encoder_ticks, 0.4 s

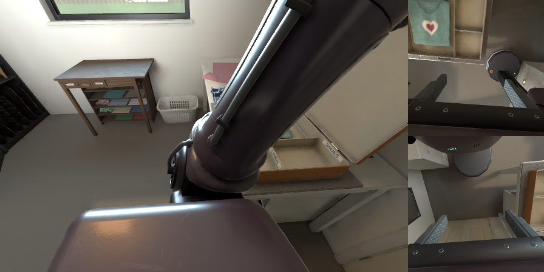R joints 156 8 -118 82 82 115 -39, 310 26 555, 0 0 -100, 0 100 0, 110. L joints 163 -9 125 80 -70 110 58, 316 465 580, 0 0 -100, 0 -100 0, 110. Torso joints 707. Base. Head 86 43. Camera 61 81 644, 5 73 -68, 100 -7 0
3823,2143,709,2978,2981,3359,1601,110,3902,1942,3465,2962,1253,3305,2705,110,707,0,0,2048,3026,2537

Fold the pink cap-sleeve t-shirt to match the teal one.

3830,2143,714,2983,2979,3355,1606,110,3909,1942,3461,2968,1255,3301,2700,110,707,-40,54,2048,3026,2537
